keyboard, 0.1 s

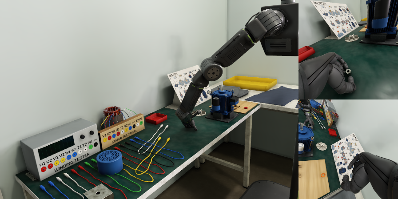R 571 304 1804, 0 100 0, -100 0 6, 10, tips 14 23 90, 15 56 92, 5 36 62, -9 34 56, -18 32 50. L 232 627 1362, 48 87 9, 13 3 -99, 14, tips 14 -21 90, 14 -58 92, 5 -36 62, -8 -34 55, -18 -33 49. Base. Camera 627, -2 29 96, 100 8 0

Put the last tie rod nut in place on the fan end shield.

L> d1 r1 s1
